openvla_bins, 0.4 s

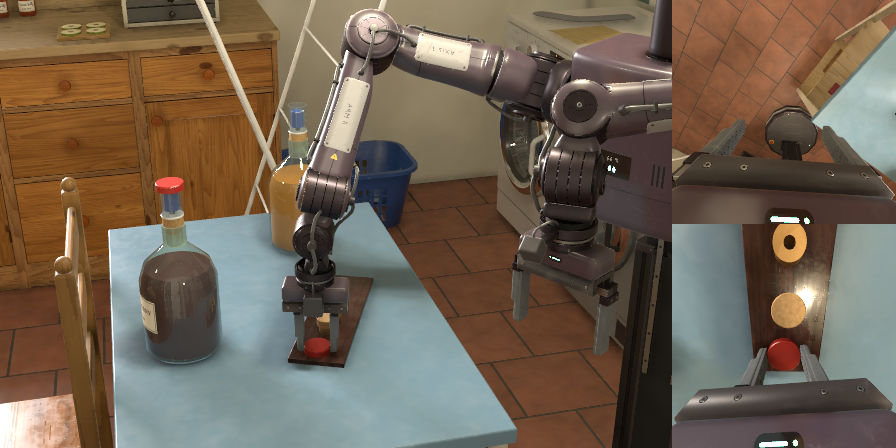R -32 208 1699, 2 91 41, 100 2 -9, 46. L 287 131 1248, 2 91 42, -70 -28 66, 110. Base. Camera 919, -2 -91 -42

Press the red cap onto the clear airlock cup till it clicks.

128 117 124 128 128 128 84 128 128 128 128 128 128 255 128 128 128
